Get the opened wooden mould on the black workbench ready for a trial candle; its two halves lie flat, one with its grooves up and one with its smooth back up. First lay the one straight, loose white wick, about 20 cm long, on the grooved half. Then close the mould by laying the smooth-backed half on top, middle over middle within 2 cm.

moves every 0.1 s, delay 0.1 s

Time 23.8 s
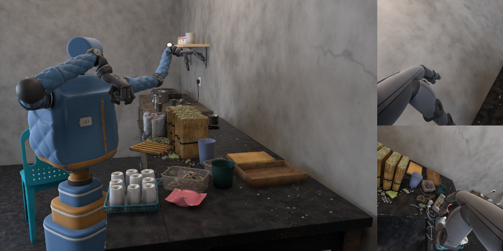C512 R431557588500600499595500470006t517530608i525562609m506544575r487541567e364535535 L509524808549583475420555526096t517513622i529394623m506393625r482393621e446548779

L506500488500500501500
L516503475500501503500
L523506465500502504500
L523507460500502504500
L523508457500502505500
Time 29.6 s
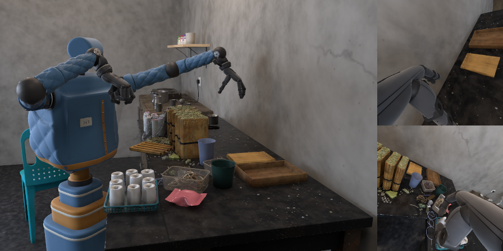C512 R431556588500600499595499470006t517530608i525562609m506544575r487541567e364535535 L555558689483598503406483529096t517513622i529394623m506393625r482393621e475529731

Le497490496
Le496488495
Le496488494
Le497489493
Le496489493
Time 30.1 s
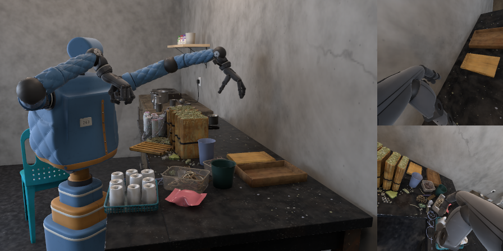C512 R431557588500600499595500470006t517530608i525562609m506544575r487541567e364535535 L555558689483598503406483529096t517513622i529394623m506393625r482393621e472522731

Le496489492
Le497490491
hold
Le499496494
hold
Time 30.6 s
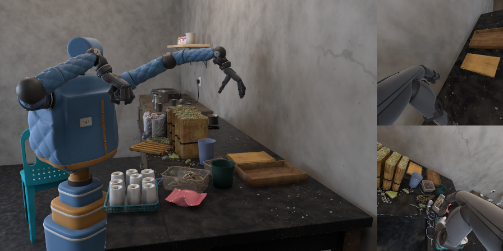C512 R431556588500600499595499470006t517530608i525562609m506544575r487541567e364535535 L555558689483598503406483529096t517513622i529394623m506393625r482393621e470516729

hold
hold
L497506487500498499500e504505494
L497513472501497499500e507510487
L497519462501496499500e510515482
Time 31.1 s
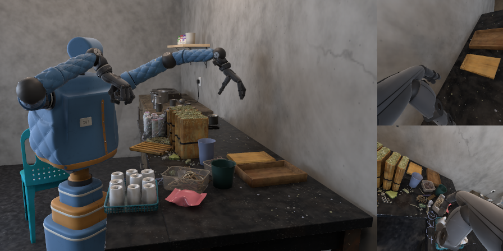C512 R431557588500600499595499470006t517530608i525562609m506544575r487541567e364535535 L554560685483599503405483528096t517513622i529394623m506393625r482393621e470515728

L497524459500496499500e511518480
L497528458500496498500e512521477
L497529459500496498500e512524475
L498532461500496499500e509524472
L499534464500497499500
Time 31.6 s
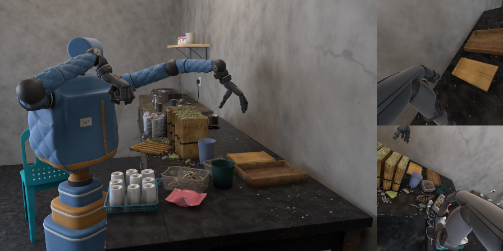C512 R431556588500600499595499470006t517530608i525562609m506544575r487541567e364535535 L554576663485599503403485520096t517513622i529394623m506393625r482393621e476525718

L498537466500498499500
L499539468500498499500
L500540470
L500541474
L500539479
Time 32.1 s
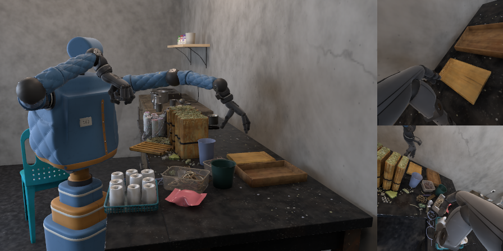C512 R431557588500600499595499470006t517530608i525562609m506544575r487541567e364535535 L555598644485599503402485517096t517513622i529394623m506393625r482393621e478537701

L500535484
L500530488500500499500
L499525492
L499518495
L499512497
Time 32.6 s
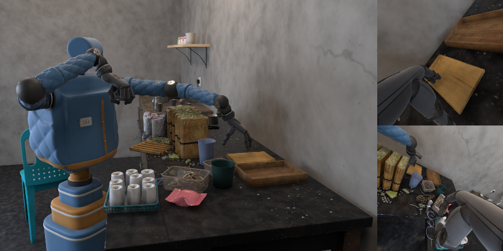C512 R431557588500600499595499470006t517530608i525562609m506544575r487541567e364535535 L556616637486599503402486517096t517513622i529394623m506393625r482393621e476552687

L497506499
hold
hold
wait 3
L497499502
L497502502
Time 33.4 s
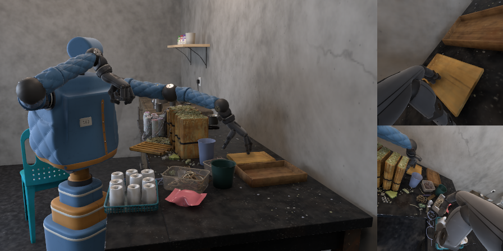C512 R431557588500600499595499470006t517530608i525562609m506544575r487541567e364535535 L556619636486599503402486517096t517513622i529394623m506393625r482393621e475556683

L496504501
L496504501
L496505501
hold
L495504505m500497500
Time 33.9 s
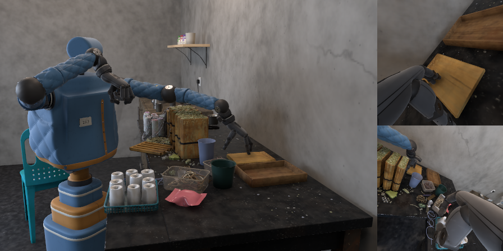C512 R430556588500600499595499470006t517530608i525562609m506544575r487541567e364535535 L557619636488599502402487516096t517513622i529394623m506395624r482393621e474558681

L495504510
L496503517500500503500m500496501
L498503524501499504500m500497501
L498503528501499505500
L498504529501500505500
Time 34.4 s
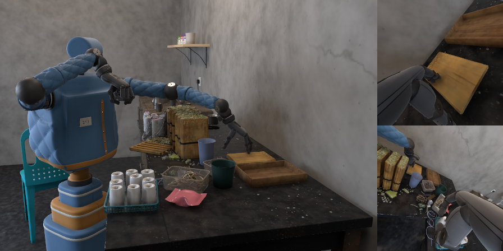C512 R430557587500600499595499470006t517530608i525562609m506544575r487541567e364535535 L557619640487599502402487517096t517513622i529394623m506391624r482393621e477555689

L499504530501500505500m500502501
L499500528501499504500m500502500
L499501526501499504500m500502500
L499499522500500503500
L499500519500500502500
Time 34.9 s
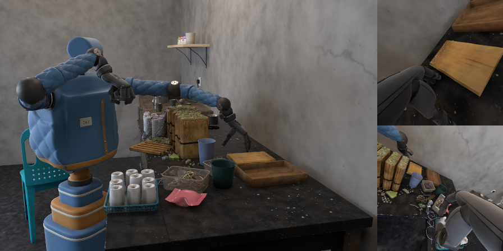C512 R431557588500600499595500470006t517530608i525562609m506544575r487541567e364535535 L558621654481598503403481516096t517513622i529394623m506392625r482393621e479554700

L499499515500500502500
L498500510
hold
L498498501
hold
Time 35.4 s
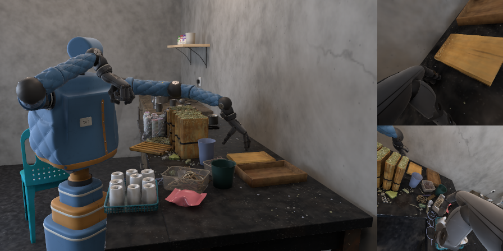C512 R431556588500600499595499470006t517530608i525562609m506544575r487541567e364535535 L559622661478597503404478516096t517513622i529394623m506393625r482393621e480554705

hold
L494481498500500501500
L491463495500500502500
L489454494499500502500
L488454494499500502500
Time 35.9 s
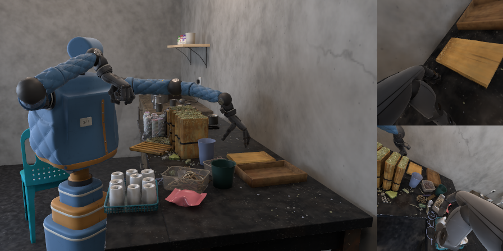C512 R431557588500600499595500470006t517530608i525562609m506544575r487541567e364535535 L557614660477597503404476517096t517513622i529394623m506393625r482393621e480550706

L489453494499500502500
L489452493499500503500e496477492
L488452493499500503500
L488452493500500502500
L489453494500500503500
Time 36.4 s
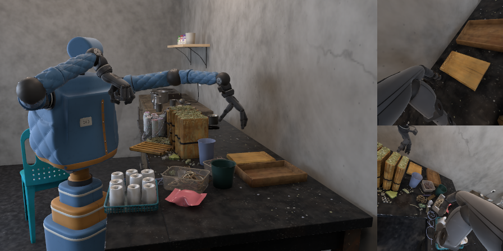C512 R431557588500600499595500470006t517530608i525562609m506544575r487541567e364535535 L552588656472596501405473517096t517513622i529394623m506393625r482393621e479536707

L489454494499500503500
L489457494499500502500
L490461495499500502500
L491467495
L492473496500501501500
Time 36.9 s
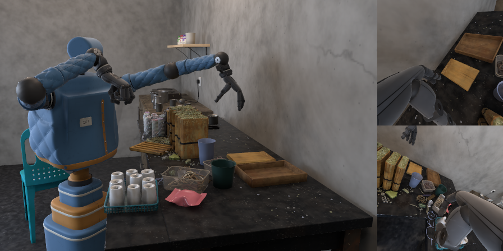C512 R431557588500600499595499470006t517530608i525562609m506544575r487541567e364535535 L547564652468595499407469517096t517513622i529394623m506393625r482393621e476527700

L495484499
hold
hold
hold
hold
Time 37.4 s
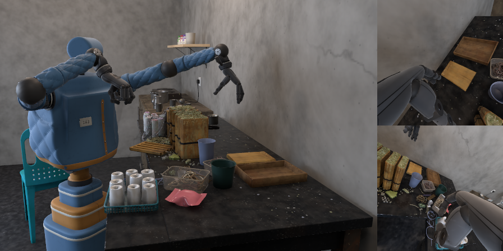C512 R431557588500600499595499470006t517530608i525562609m506544575r487541567e364535535 L546557651467594500407468518096t517513622i529394623m506393625r482393621e473525693

L496499501
R499501500 L496502500
R500508500501500500500e505515499 L497510500500500501500e504517498
R500518500e508526497 L498520501e510532502
R501524499e509529497 L499527501e514540508
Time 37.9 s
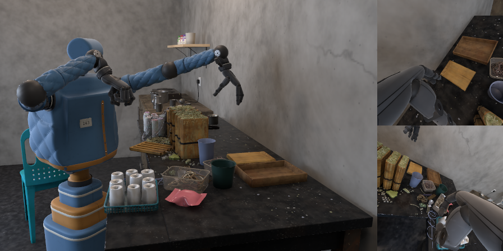C512 R431560588500600500595500470006t517530608i525562609m506544575r487541567e364538535 L545560651466594500407467518096t517513622i529394623m506393625r482393621e474527694

R500523500e509528497 L499524501e514541508
R498520501e510527497 L497520502e512541504
R497516502e510523498 L496515502e510537498
R497507502e506514500 L496506501e505526493
Re504505501 L496499501500500500500e501512491
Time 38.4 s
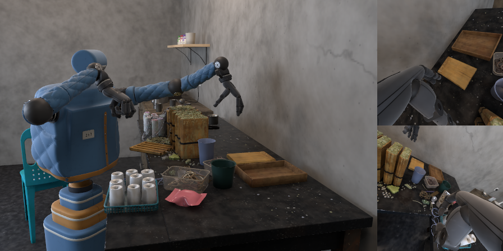C512 R431572587500600500595500470006t517530608i525562609m506544575r487541567e369552533 L546573651467594500407467518096t517513622i529394623m506393625r482393621e482550699

hold
hold
hold
hold
Lt502487502i501492496m500512501r501508501
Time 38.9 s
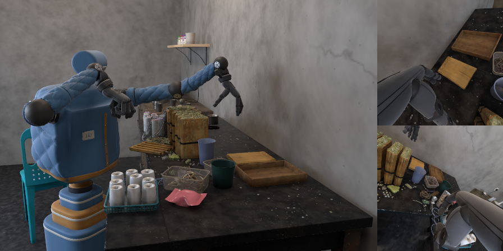C512 R431571588500600500595500470006t517530608i525562609m506544575r487541567e370553533 L546572651467594500407467518096t517513622i529394623m506393625r482393621e482553698

Lt502481503m500516501r502516503
Lt504467504m500516501r501516503
Lt504467501i501493497m500516500r501516501
Lt504469499m500515499r501516500
Lt503477497i501493497m500514499r501513499
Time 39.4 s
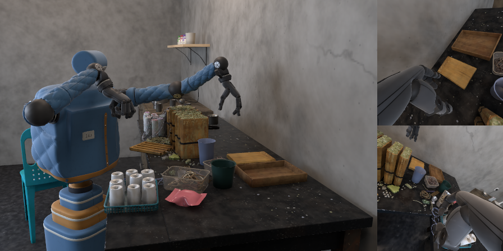C512 R431571588500600500595500470006t517530608i525562609m506544575r487541567e370553533 L545572651467594500407467518059t521477626i530387621m506414626r484414624e482553697

Lt502486497i501494497m500508499r501510498
Lr501506498
Lr500504498
hold
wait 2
Le498494502
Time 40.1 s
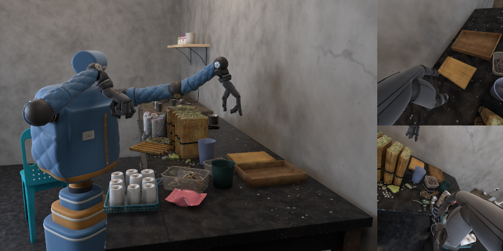C512 R431571588500600500595500470006t517530608i525562609m506544575r487541567e370553533 L545572651467594500407467518039t524458623i531381617m506425625r485428621e482553697

Le498490504
Le498489503
Le497489503
hold
Le497490501
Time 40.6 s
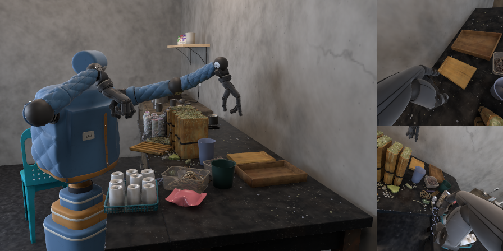C512 R431571588500600500595500470006t517530608i525562609m506544575r487541567e370554533 L546572651467594500407467518039t524458623i531381617m506425625r485428621e482548701

hold
Le497489500
Le497488500
Le497490499
Le496488499
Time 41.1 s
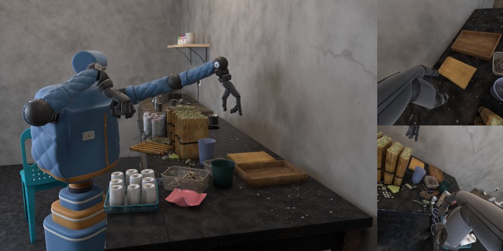C512 R431571588500600500595500470006t517530608i525562609m506544575r487541567e370553533 L545572651467594499407467518039t524458623i531381617m506425625r485428621e481543703

Le495486499
Le495486499
Le495486499
Le495486499
Le495486499
Le495486499
Le495486499
Le480452491
Re500501500 Le478450489
hold
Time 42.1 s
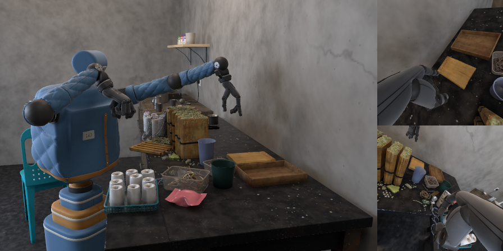C512 R431572588500600500595500470006t517530608i525562609m506544575r487541567e369553533 L545572650466594501408467520039t524458623i531381617m506425625r485428621e479540702

hold
hold
R497498502 L499495507499498499500
hold
L499501500
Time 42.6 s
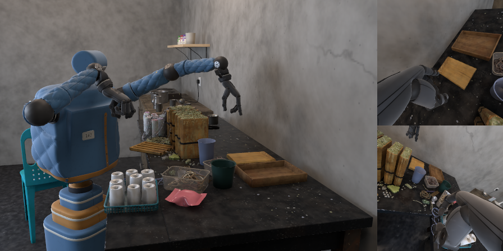C512 R430571588500600500595500470006t517530608i525562609m506544575r487541567e370553533 L545572651467594499407467518039t524458623i531381617m506425625r485428621e475530701

L495510495499501502500
L489521488497503505500
L486532482495504508500e511525497
L485539478494504510500e513534495
L484543479495504511500e511533488
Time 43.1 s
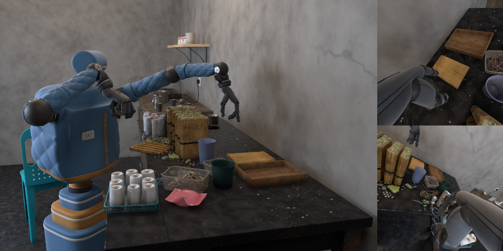C512 R431572588500600500595500470006t517530608i525562609m506544575r487541567e370554533 L542581646460592497410462523039t524458623i531381617m506425625r485428621e477535702

L483543478496505510500
L483542479498504509500
L485540481499504509500
L488536485500503507500
L491531490501501503500
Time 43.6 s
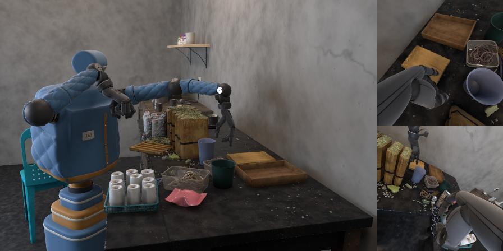C512 R431572588500600500595500470006t517530608i525562609m506544575r487541567e370553533 L534604634443582495422447533039t524458623i531381617m506425625r485428621e481551694

L494524494501500501500
L496519497502500500500
L497511499
hold
hold
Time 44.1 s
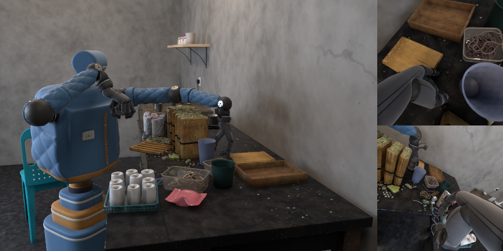C512 R431572588500600500595500470006t517530608i525562609m506544575r487541567e370553533 L532618630440580498424443532039t524458623i531381617m506425625r485428621e481559689

hold
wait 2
L498499502
hold
hold
L501499501500499496500
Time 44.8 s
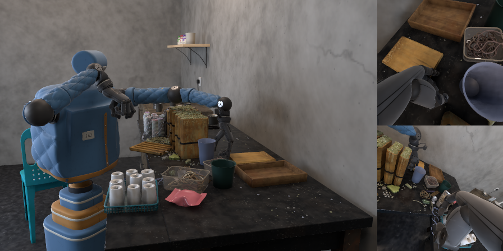C512 R431572588500600500595500470006t517530608i525562609m506544575r487541567e370553533 L532618630440580498424444532039t524458623i531381617m506425625r485428621e481559689

L506499501501499493500
L511499502501499491500e498496496
L513501501501498490500i500498499
L515501502501498489500i501495497
L515502503501499488500i501494496
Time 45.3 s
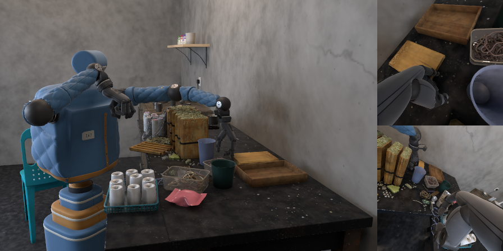C512 R431571588500600500595500470006t517530608i525562609m506544575r487541567e370553533 L537619630451587498417453529038t524458623i530382618m506425625r485428621e481556690

L515502504502499488500i501494496
L514502504502499489500i501494496
L512502504501499491500
L510502504501499492500
L508502504500499494500i500499499e501506500
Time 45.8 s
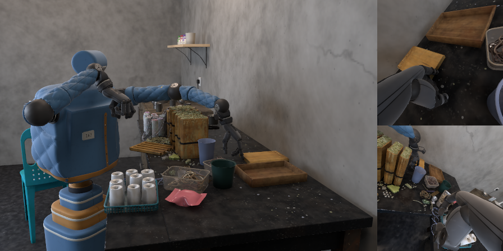C512 R431572588500600500595500470006t517530608i525562609m506544575r487541567e370553533 L546621632469595501409470527041t524458623i531375614m506425625r485428621e481555692

L505501503500499495500i500501501e502507500
L502500502
hold
hold
L498499501
L500499501
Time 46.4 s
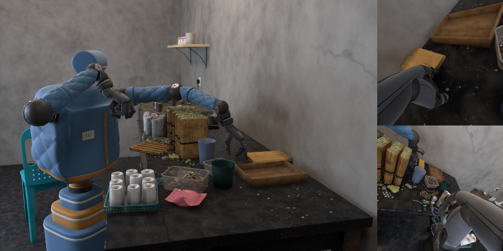C512 R431572588500600500595500470006t517530608i525562609m506544575r487541567e370553533 L550622633476597501406476526041t524458623i531376614m506425625r485428621e482556693

L502499502
L503499502500500499500
L504499503i500499499
L505499503
L505500504500499499500
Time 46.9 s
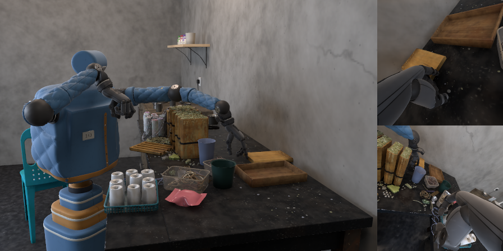C512 R430571588500600500595500470006t517530608i525562609m506544575r487541567e370553533 L551622633476597501406477526039t524458623i530381617m506425625r485428621e482557692

L498499501500500500500
L497499502500499500500
hold
hold
hold
hold
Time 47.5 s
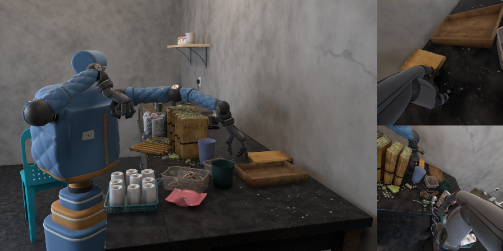C512 R431572588500600500595500470006t517530608i525562609m506544575r487541567e370554533 L551622633477597501406477527039t524458623i531380617m506425625r485428621e482558692

L499498503
L500499504
hold
L502499503
hold
L501498504501498499500
